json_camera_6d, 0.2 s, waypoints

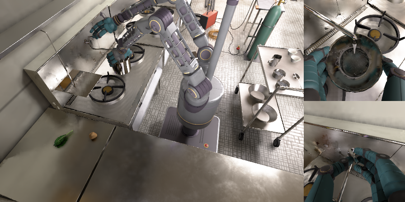R -520 -606 1570, -87 37 33, -10 -77 63, 10, tips 0 -17 230, 37 11 232, 0 21 236, -37 9 232. L -304 -405 1634, -26 7 96, 89 -37 27, 174, tips 0 103 233, 37 -97 235, 0 -99 235, -37 -99 235. Camera 1995, -2 -63 -78
{"right": {"position": [-0.520, -0.606, 1.570], "rotation": [-0.487, -0.512, -0.708, -0.098, -0.773, 0.626], "gripper": 0.010, "thumb": [0.000, -0.017, 0.230], "index": [0.037, 0.011, 0.232], "middle": [0.000, 0.021, 0.236], "ring": [-0.037, 0.009, 0.232]}, "left": {"position": [-0.304, -0.405, 1.634], "rotation": [-0.371, -0.928, -0.028, 0.892, -0.365, 0.265], "gripper": 0.174, "thumb": [0.000, 0.103, 0.233], "index": [0.037, -0.097, 0.235], "middle": [0.000, -0.099, 0.235], "ring": [-0.037, -0.099, 0.235]}}

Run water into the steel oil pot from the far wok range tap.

{"right": {"position": [-0.521, -0.607, 1.569], "rotation": [-0.486, -0.515, -0.706, -0.089, -0.774, 0.626], "gripper": 0.000, "thumb": [0.000, -0.012, 0.228], "index": [0.037, 0.011, 0.232], "middle": [0.000, 0.007, 0.230], "ring": [-0.037, 0.009, 0.232]}, "left": {"position": [-0.303, -0.406, 1.632], "rotation": [-0.371, -0.928, -0.029, 0.892, -0.365, 0.265], "gripper": 0.159, "thumb": [0.000, 0.075, 0.237], "index": [0.037, -0.080, 0.238], "middle": [0.000, -0.082, 0.237], "ring": [-0.037, -0.079, 0.237]}}
